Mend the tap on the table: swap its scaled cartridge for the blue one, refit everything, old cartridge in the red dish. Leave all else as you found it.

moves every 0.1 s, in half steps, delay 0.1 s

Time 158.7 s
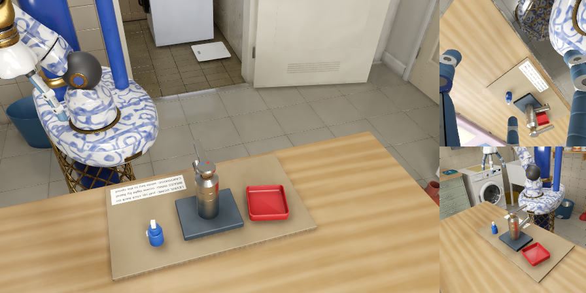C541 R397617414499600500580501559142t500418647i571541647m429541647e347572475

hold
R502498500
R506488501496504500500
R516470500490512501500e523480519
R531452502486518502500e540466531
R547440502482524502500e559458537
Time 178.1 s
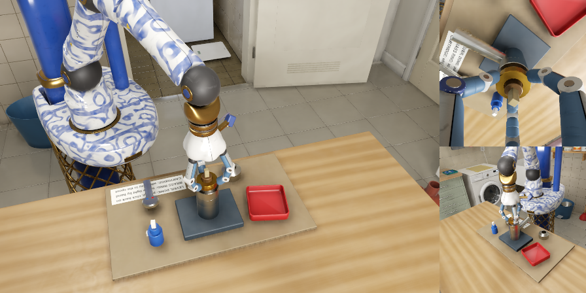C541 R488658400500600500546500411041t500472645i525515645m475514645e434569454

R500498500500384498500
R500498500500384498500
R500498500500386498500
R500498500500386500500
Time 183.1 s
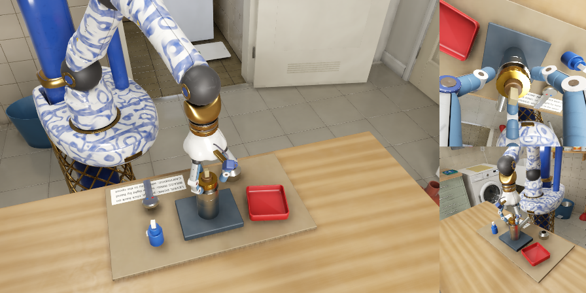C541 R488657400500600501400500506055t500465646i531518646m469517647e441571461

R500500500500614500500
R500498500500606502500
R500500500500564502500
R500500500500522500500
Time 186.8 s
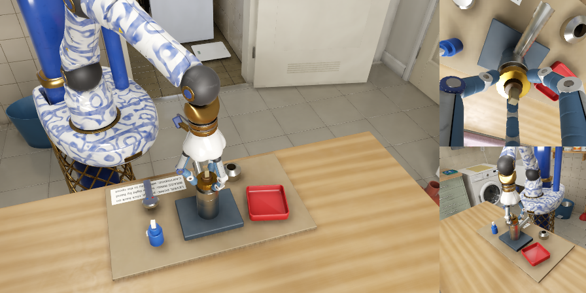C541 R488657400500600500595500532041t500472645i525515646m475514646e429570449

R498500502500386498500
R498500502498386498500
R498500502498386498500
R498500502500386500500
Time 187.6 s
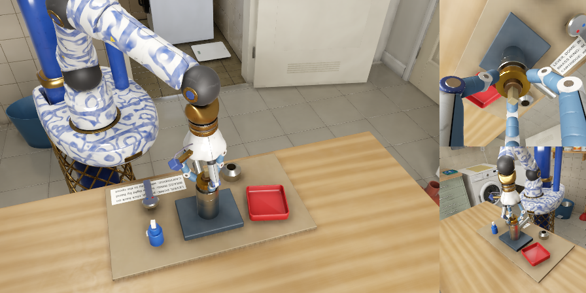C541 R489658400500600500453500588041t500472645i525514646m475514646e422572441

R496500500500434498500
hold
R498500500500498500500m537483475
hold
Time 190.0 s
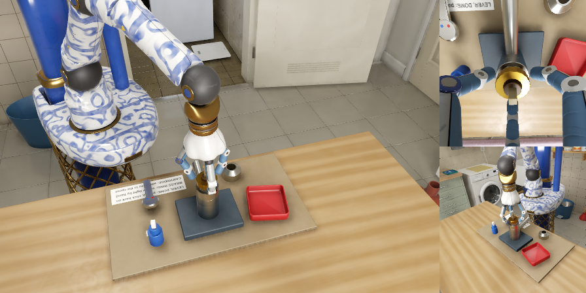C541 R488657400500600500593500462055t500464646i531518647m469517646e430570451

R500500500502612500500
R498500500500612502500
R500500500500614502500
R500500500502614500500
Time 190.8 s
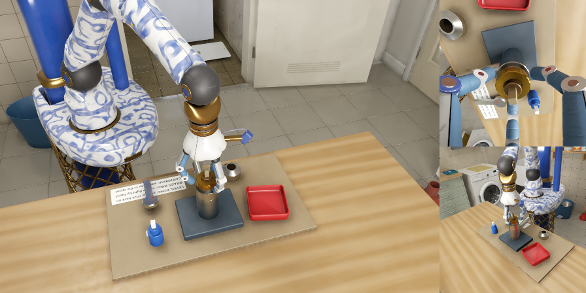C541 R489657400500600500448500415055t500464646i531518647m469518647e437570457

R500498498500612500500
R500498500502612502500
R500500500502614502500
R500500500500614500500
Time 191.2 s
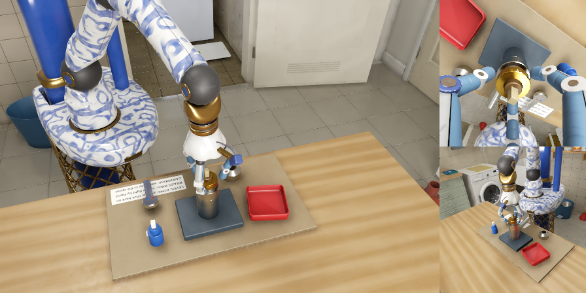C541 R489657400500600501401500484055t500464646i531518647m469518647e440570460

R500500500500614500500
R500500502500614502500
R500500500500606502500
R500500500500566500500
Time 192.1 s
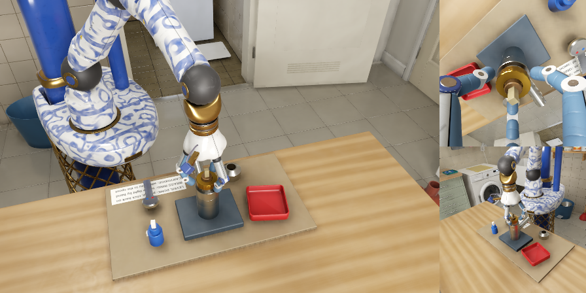C541 R488657400500600500437500578055t500464646i531518647m469517647e445572465

Rt500512500i490494500m510494500
Rt500504499i492495497m506496498
Rt500516493i477487488m521488489
Rt500527485i465479476m534481477
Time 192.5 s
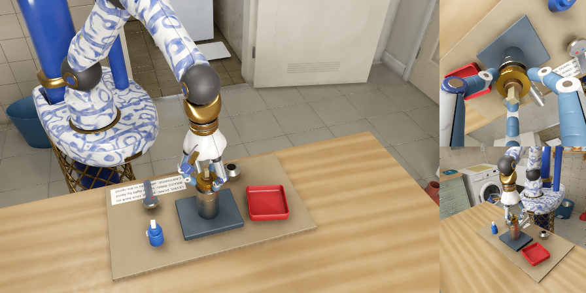C541 R488657400500600500437500578045t500470647i526515648m474515647e445572465

R500498500500474500500t500530484i463478474m536480475
R500496500500428500500
R500496500500398500500
R500496500500388498500t500528485
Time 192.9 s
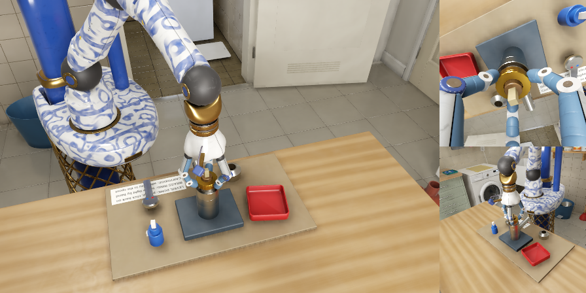C541 R488658400499600500414499551042t500471646i525516647m475514646e444572464

R500496500500386498500
R500496500498386498500
R500496500498386498500
R500496500500386498500
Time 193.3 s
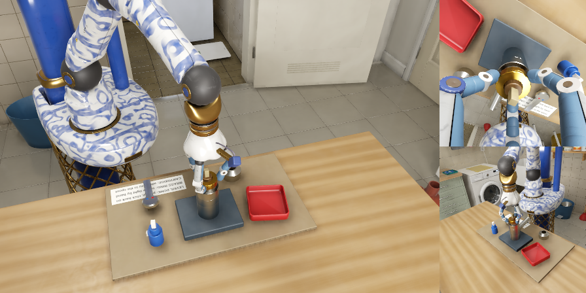C541 R488658401500600500405499468042t500471645i525516646m475514646e441571461

R500496500500386498500
R500496500500386498500
R500496500500386498500
R500496500498386498500t500528486i465477475m536481476
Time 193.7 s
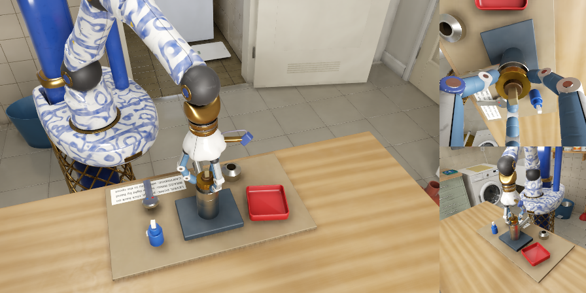C541 R488658400500600500463500407042t500471645i525516646m475514646e437570457

R500496500498386498500
R500496500500386500500
R500496500500386500500
R500496500500386498500
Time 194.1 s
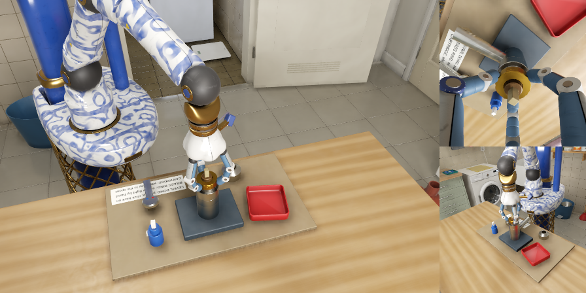C541 R488658400499600500547500412042t500471645i525515646m475514646e434569454

R500496500500386498500
R500496502500386498500
R500496502500386498500
R500496502500386498500
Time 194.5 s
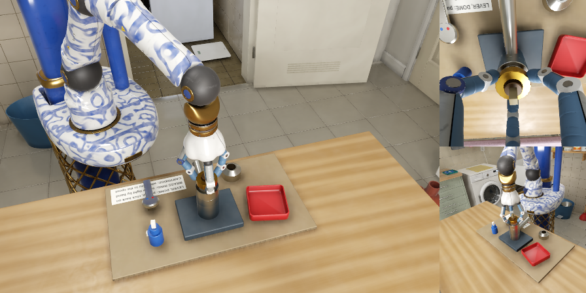C541 R488658400500600500598500479042t500471645i525515646m475514646e430570451

R500496502500386498500
R500496502498386498500
R498496502498388498500
R498496502500388500500i465476474
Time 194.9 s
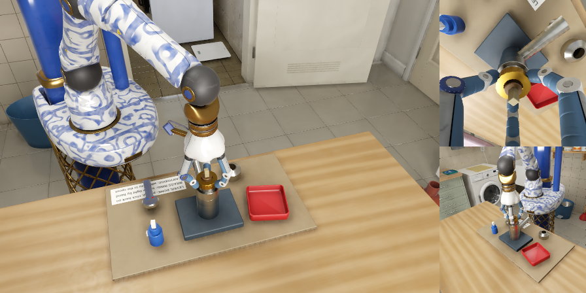C541 R489658400500600499580500561042t500471645i525515646m475514646e427570447

R498496502500386500500
R498496502500386498500
R496496502500386498500
R496496500500386498500
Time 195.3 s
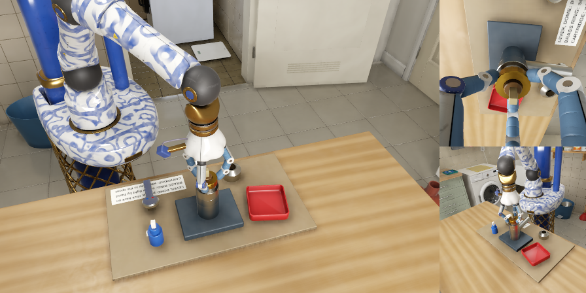C541 R489658400500600500506500600042t500471645i526514646m475514646e424571444

R496496500500386498500
R496496500498386498500
R496494500498412498500
R498494500500458500500
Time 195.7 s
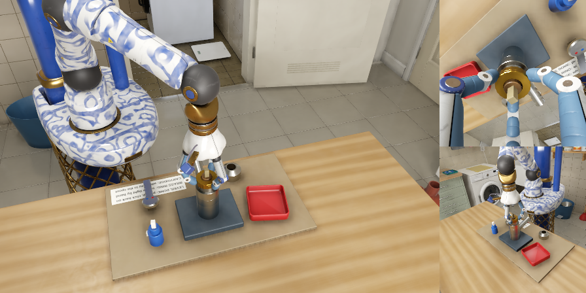C541 R489657401500600500429500571042t500471645i526513646m476515646e421573439

R498494500i463480475m534480477
hold
hold
hold
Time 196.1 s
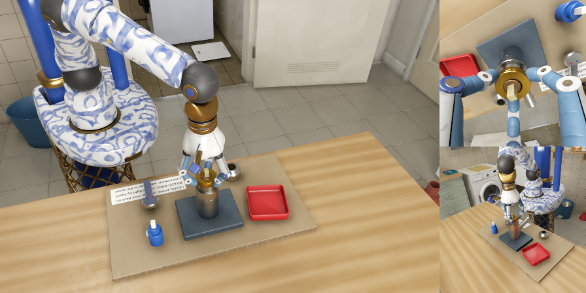C541 R489656401500600500422500563042t500471645i526513646m476515645e420573439

R498466500i463480475m533479477
R500434502
R514420514500508500500
R532426532500520500500
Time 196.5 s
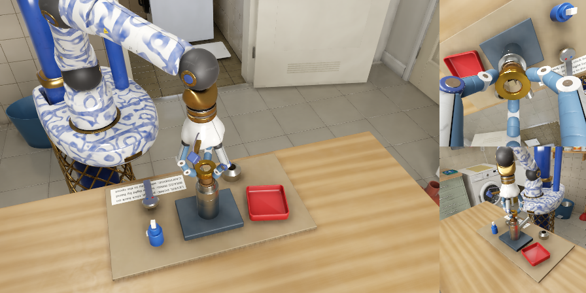C541 R489647401500600500423500564042t500471645i526513646m476515645e419572440

R553454552502530500500
R567484566502538502500
R573498572502546502500
R574500574500552502500i462481474m533478477
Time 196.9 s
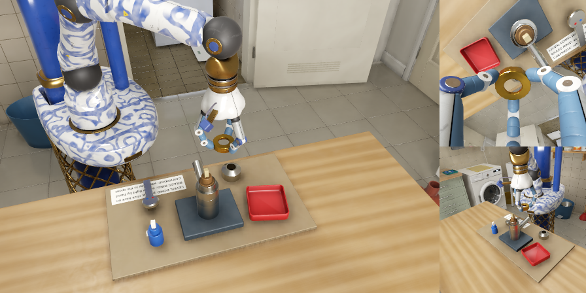C541 R501639413500600500441500581042t500471645i526513646m476515645e426571445

R570506574500556502500
R569516572500558500500
R567530568500560500500
R562548563502562500500i465478475m535481477
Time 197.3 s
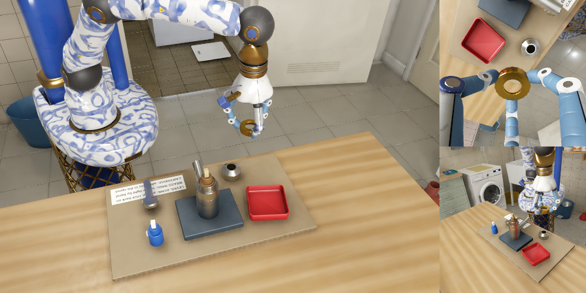C541 R517642429500600500480500598042t500471645i524516646m474513645e437574450

R551568550502560500500
R537584536500558500500
R523594523500556500500
R512598515500550500500
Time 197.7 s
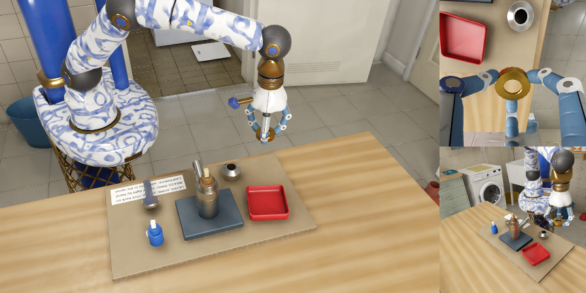C541 R527658439499600500525500597042t500471645i524515646m475513645e448579454

R505600505500544500500
R500598500500536500500
R500582500500524500500i466477475m536482477
R500564500500514498500
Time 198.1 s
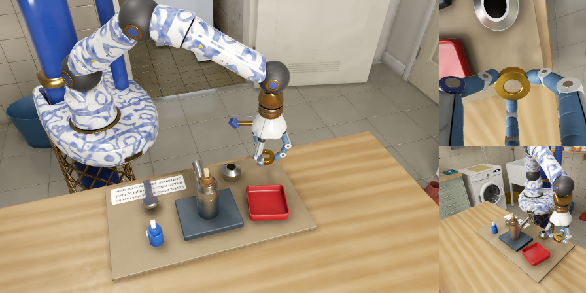C541 R528680440499600500553500585042t500471645i524515646m475513645e454585453

R498546500
R498530500
R498514500
R500502500
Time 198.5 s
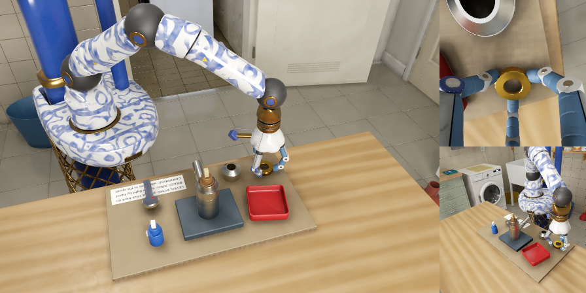C541 R528689440500600500556500583042t500471645i526515646m476514645e457589452

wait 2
R500502500t500515494i480487490m519489491
Rt500499500i499500500m501500500
Ri501500500m499500500
R500502500500500500500t500499500i501501500m499501500
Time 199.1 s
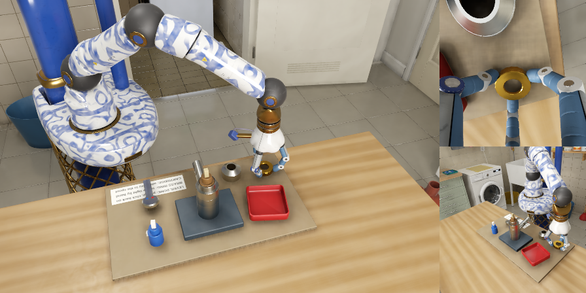C541 R528689440500600500556500583044t500470645i526515646m475515646e457589452

Rt500499500i501501500m499501500
R500498500t500498500i502501500m499501500
R500470500t500497500i503502500m498501500
R500434500500504500500
R498408500500514500500t500499500m498501500
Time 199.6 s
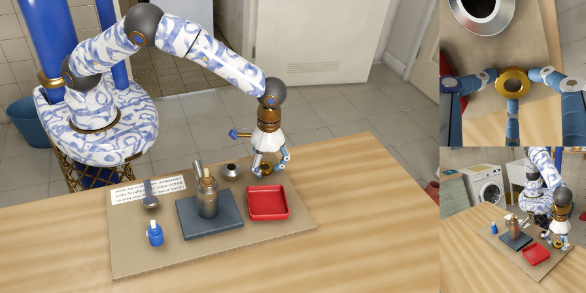C541 R528686440500600500557500582050t500467645i529516646m472516646e456588453

R498398500500524502500t500499501
R495394495500532502500i501501501m498501501
R491396489502538500500t500499501
R479402478502542500500
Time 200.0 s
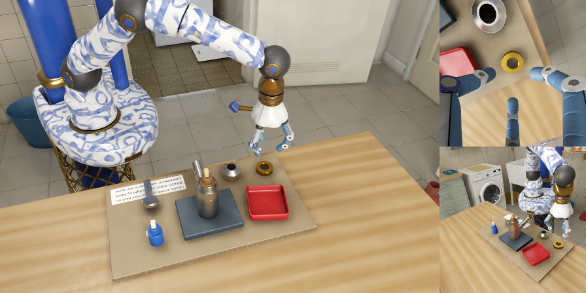C541 R527665439500600499570500572053t500465646i530518646m470517646e451580456

R466410466500546502500
R454424453500550502500
R442442441500552502500
R433464432500552502500
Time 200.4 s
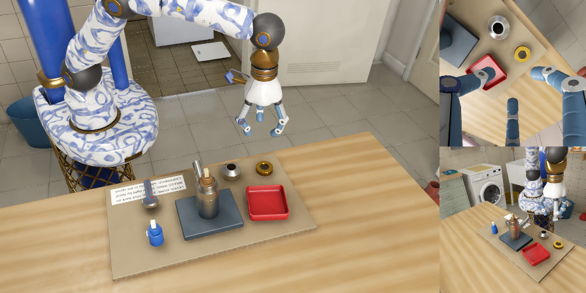C541 R520645432500600500590500543055t500464647i531518647m469518647e444574458

R428482426500550502500
R426494424500548502500
R426500424500544500500
R426502424500540500500
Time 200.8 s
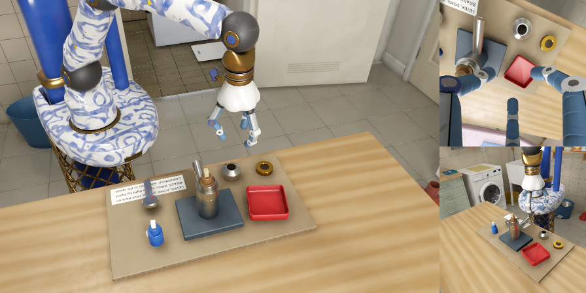C541 R505640417500600500600500505055t500464647i531518647m469518647e435569457

R429508428500536502500
R447538446500526502500
R468566466500516500500
R486568484498508500500
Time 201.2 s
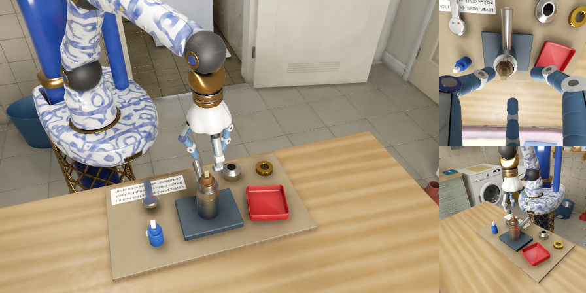C541 R490644402500600500598500479055t500464647i531518647m469518647e429568453

R495552495
R500528500
R500508502500500500500
hold
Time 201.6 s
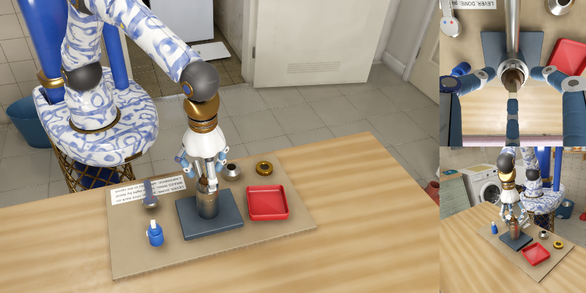C541 R488655400500600500597500476055t500464647i531518647m469518647e430569451

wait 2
R500500500
Rt500505500i495497500m505497500
Rt500511500i490494500m510494500
Rt500512500i489494500m511494500
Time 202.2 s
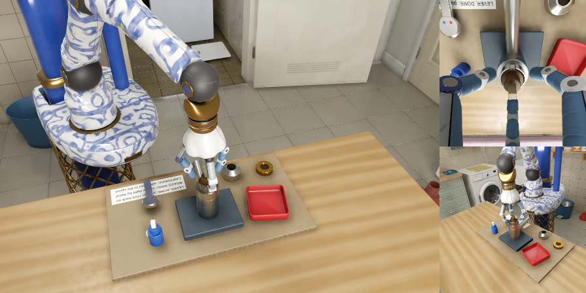C541 R488655400500600500597500476050t500467647i529517647m472516647e430569451

Rt500512500i489493500m511494500
Rt500512500i489493500m511494500
Rt500508497i489494495m511494495
Rt500517491i478487486m522487486
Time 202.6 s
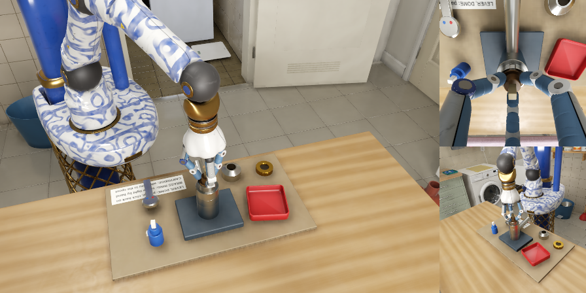C541 R488655400500600500597500476021t500482647i516509647m484509647e430569451

Rt500526483i468482474m532481474
R500486500t500528482i467481472m533481472
R500466500m533480471
R500442500i467481472
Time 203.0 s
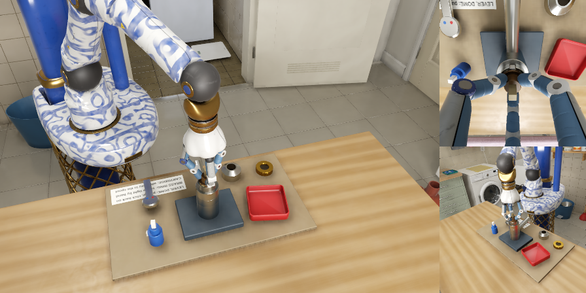C541 R489655400500600500597500476017t500483645i514508646m486509646e430569451

R498424502
R517420504500496500500
R550434510500488500500
R577474517500480500500
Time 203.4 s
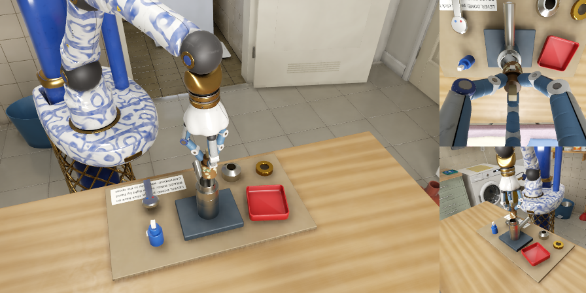C541 R491639401500600499597500478017t500484645i514508645m486509646e429568453

R591504517500474500500
R591520519500470500500
R589534517500468500500
R581552516500466500500
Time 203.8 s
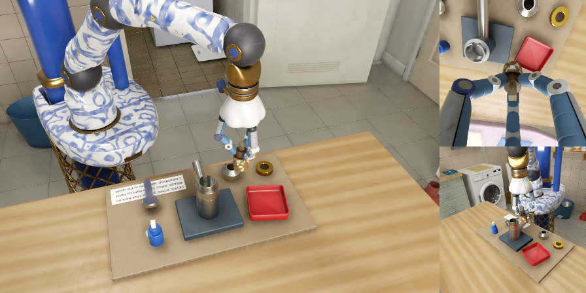C541 R511640405500600500600500498017t500484645i514508645m486509646e441577449

R566568514500468498500
R550580510500470498500
R531590506500474498500
R519586504500482498500
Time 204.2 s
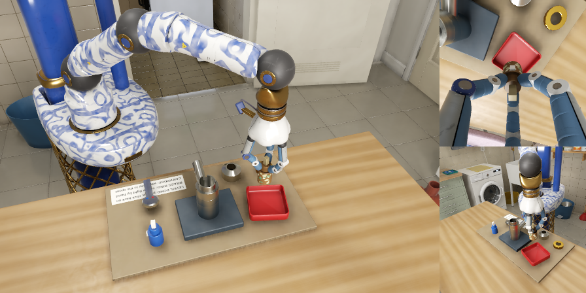C541 R524656407499600500598501522017t500484645i514508645m486509646e453589446

R506570499500490498500
R500544500500494498500
R498518500
hold
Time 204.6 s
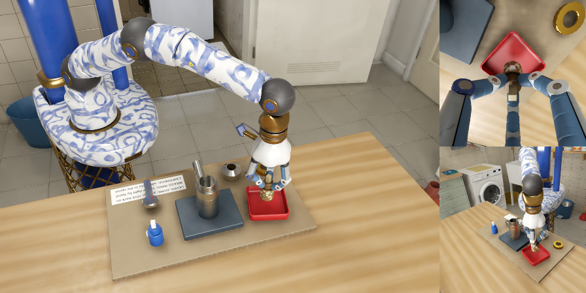C541 R526669408500600500596500530017t500484645i514508645m486509646e455593445

hold
hold
hold
R500520500m532478472
R500540500
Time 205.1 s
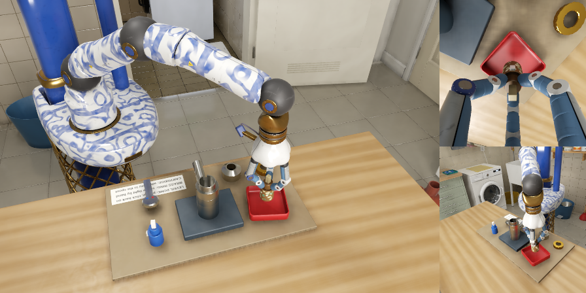C541 R526669408500600500596500529017t500484645i514508645m486509646e455593445

R498542500
R498530500
R500516500
hold
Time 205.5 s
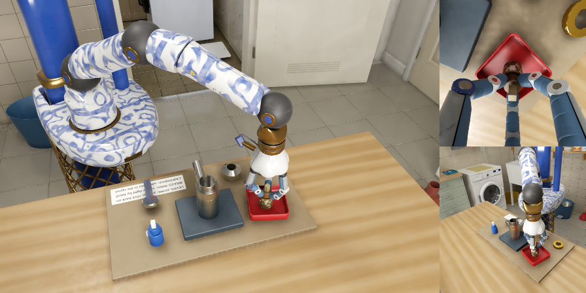C541 R526677408500600500596500530017t500484645i514508645m486508646e456595444

hold
Rt500521488i475484481m526483480
Rt500507497i490494495m510494495
Rt500499500i500501500m500500501
Rt500499500i501501500m499500500
Rt500499500i501501500m499501500
Rt500498499i501501499m498501499
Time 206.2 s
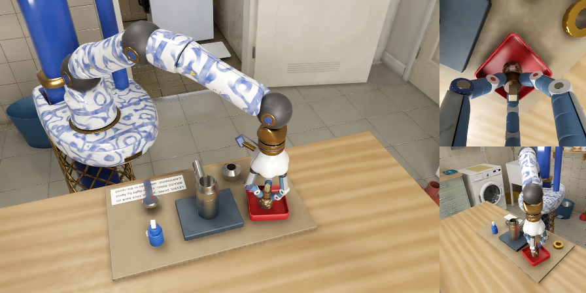C541 R526677408500600500596500530021t500481646i516509646m484509646e456595444

Rt500494500i505503500m494503500
R500494500t500491501i508505500m492504500
R500466500t500494501i507504501m494503500
R498434500t500497501i504502501
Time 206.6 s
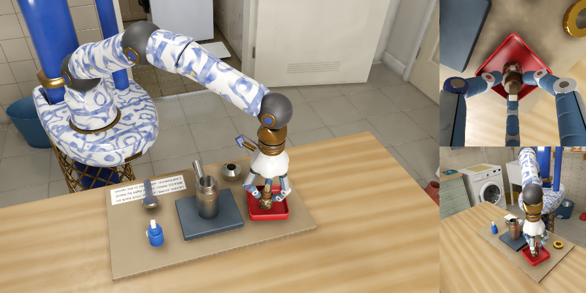C541 R526677408500600500596500530035t500474646i522513646m478513646e456595444

R494412499500494500500
R485404494500488500500
R464412486500484500500m500501501
R443424477500480500500
